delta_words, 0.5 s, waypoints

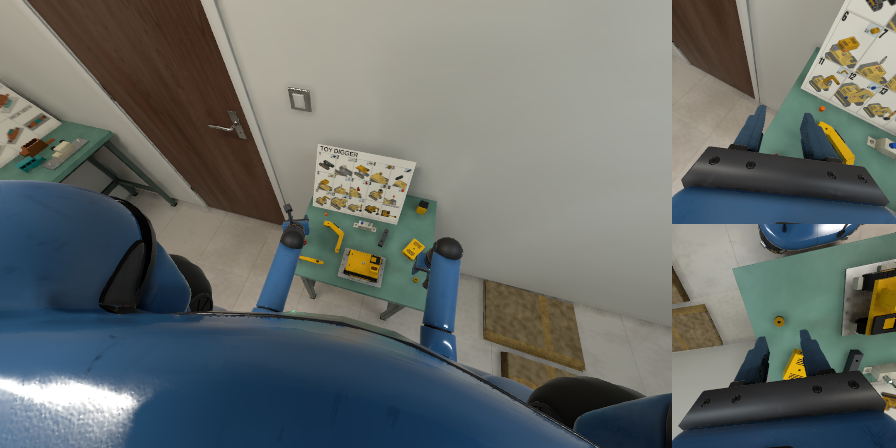R 320 820 257, 0 100 2, -96 -1 27, 44. L -154 798 476, -6 65 76, 100 0 8, 50. Base. Camera 933, 0 87 49, 100 0 0

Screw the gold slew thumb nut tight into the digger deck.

R right 10 down 26 near 1 tipnear 1 L right 0 B500500500
